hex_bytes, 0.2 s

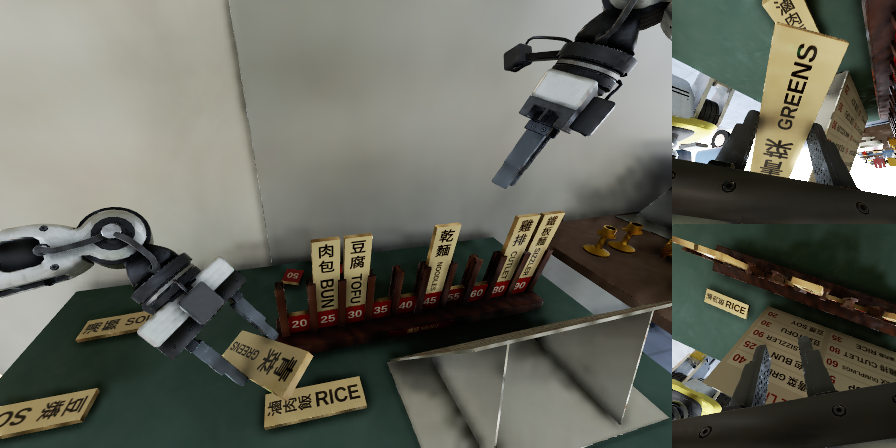R 240 130 345, -30 95 5, 70 19 68, 30. L -107 316 202, 66 72 -19, 49 -22 84, 49. Base. Camera 498, 0 51 86, 100 0 0

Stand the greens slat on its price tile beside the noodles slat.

84355B8708C18BCB4EBB36FD9F488170366B630AC1800800800
